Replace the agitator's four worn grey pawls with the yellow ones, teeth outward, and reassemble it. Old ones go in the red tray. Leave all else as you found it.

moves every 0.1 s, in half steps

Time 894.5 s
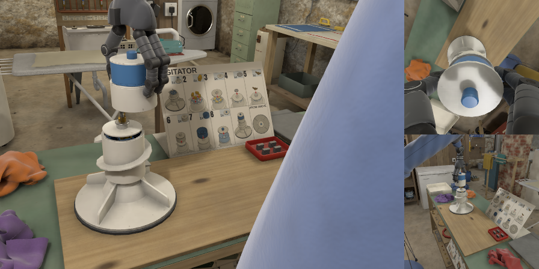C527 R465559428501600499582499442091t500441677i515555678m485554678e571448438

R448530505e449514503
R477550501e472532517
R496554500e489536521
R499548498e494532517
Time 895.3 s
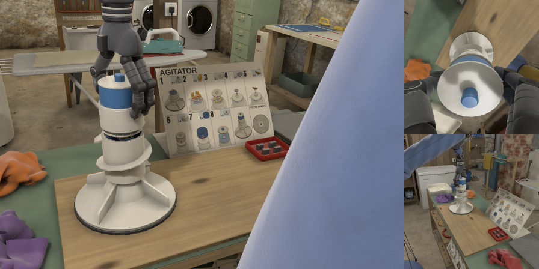C527 R457572429500600500582500442091t500441677i515555678m485554678e562454440

R499496498
hold
R499498498
R500500500
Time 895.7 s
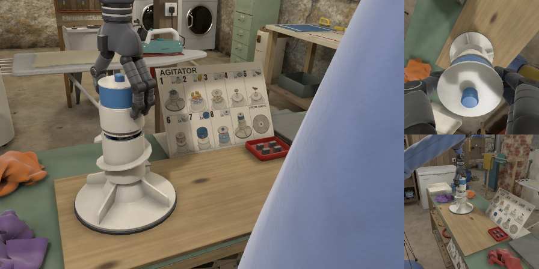C527 R457572429500600500582500442091t500441677i515555678m485554678e562454440

R498504501
R498506501
R499508498
R500508496
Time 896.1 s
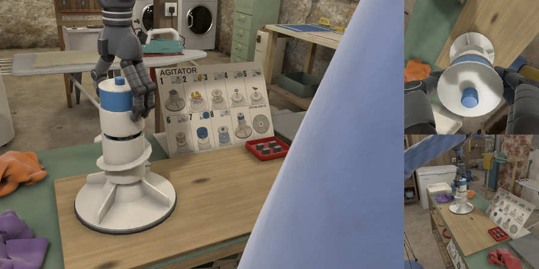C527 R457575430500600500582500442091t500441677i515555678m485554678e562455441

R500508496
R500506496
R500506496
R499508498
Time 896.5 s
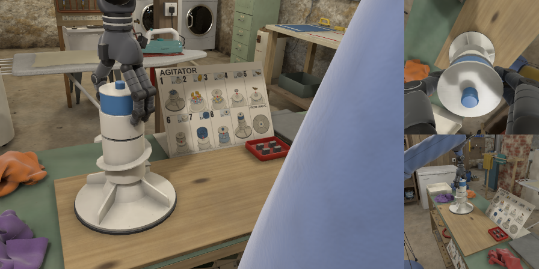C527 R457577430500600500582500442091t500441677i515555678m485554678e562457441

R499508498
R501510497
R501516497
R499520498
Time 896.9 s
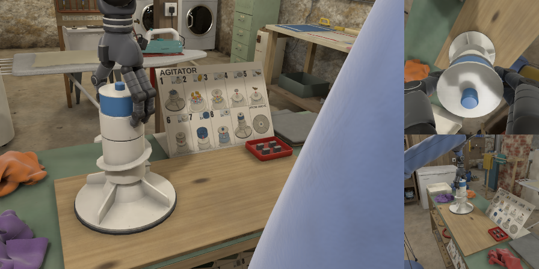C527 R457577430500600500582500442091t500441676i515555678m485554678e561457442

R500518500
hold
hold
R499504498
R499490498
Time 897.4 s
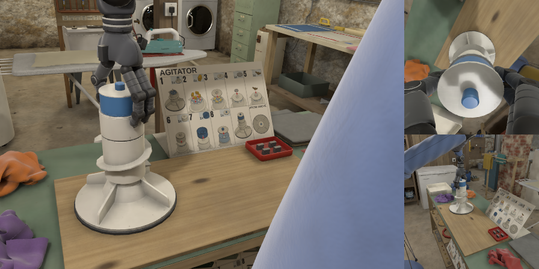C527 R457577430500600500582500442091t500441676i515556678m485555678e561458442

R499490498
hold
hold
R499494496t500512500i500490500m500489500
R499492496t500501500i500501500m500500501
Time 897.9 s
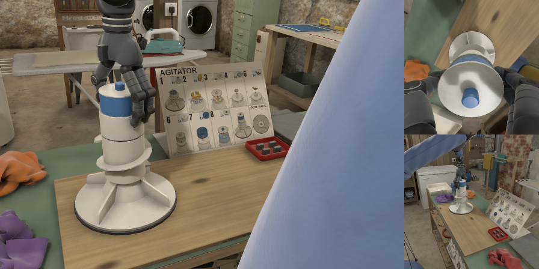C527 R457577430500600500582500442092t500441677i515556678m485555678e561457442

R499472498t500499500i500502500m500502500e503486492
R499446498t500498500i500503500m500503500e509472486
R500414496t500496500i500503500m500503499e513460480
R500396496t500492500i500507500m500508500e516454474
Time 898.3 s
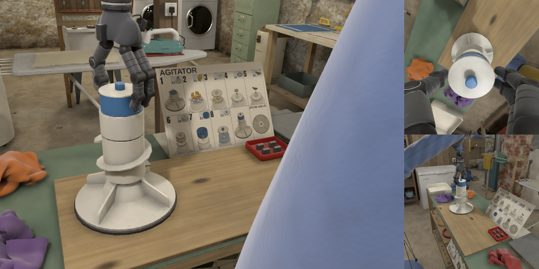C527 R457567430500600500582500442097t500439677i515559678m485558678e563451439

R511394496t500492500i500509500m500509500e523454472
R526404494i500507500e535458475
R560426487e566470487
R592448483e593482496
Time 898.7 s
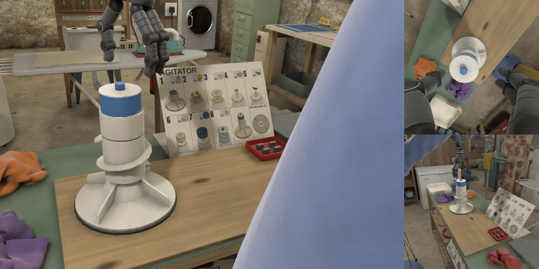C527 R466546428499600500581501442113t500431677i515567678m485567678e573442433

R610462480m500501500e605492500
R608468479e602494497
R585476482e582484485
R555484487e555476476
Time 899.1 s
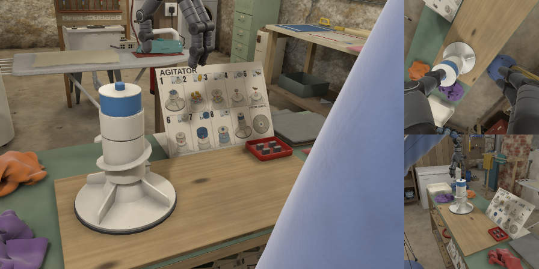C527 R487540425499600500582501442113t500431677i515567678m485567678e595439432

R527490492e528482483
Re509496496
hold
hold
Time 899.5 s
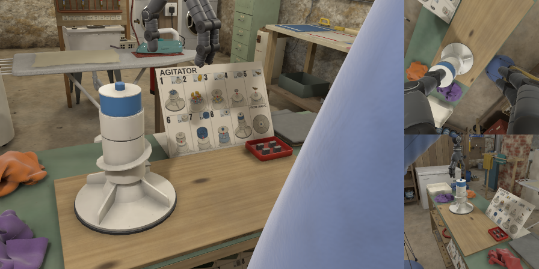C527 R489540425500600500581500442114t500431677i515567678m485567678e598436429

hold
hold
R500496494
R502496493
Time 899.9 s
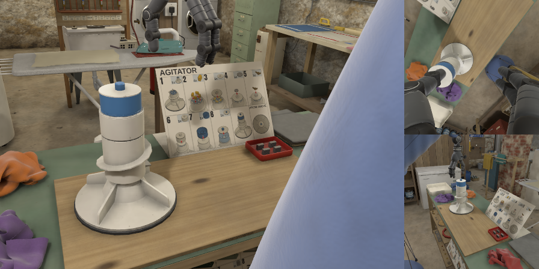C527 R489539425500600500581500442114t500431677i515567678m485567678e598436429

hold
hold
hold
hold
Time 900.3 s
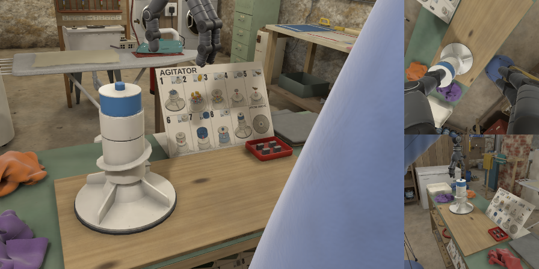C527 R489539425500600500581500442114t500431677i515567678m485567678e599436429

hold
hold
hold
hold
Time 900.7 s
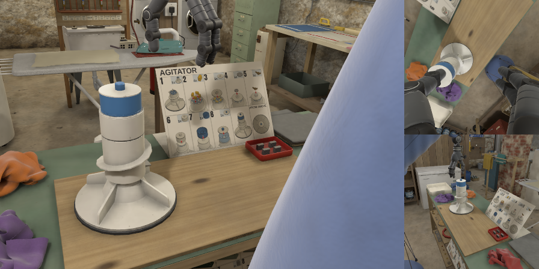C527 R489539425500600500581500442114t500431677i515567678m485567678e599436429

done
